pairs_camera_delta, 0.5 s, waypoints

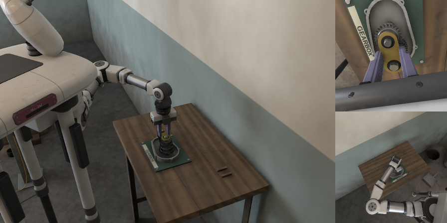R -17 103 1445, 2 85 53, 92 -22 31, 29. Base. Camera 976, -3 -85 -53

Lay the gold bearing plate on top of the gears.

grip=+26 | base forward=+0 left=+0 turn_left=+0.0
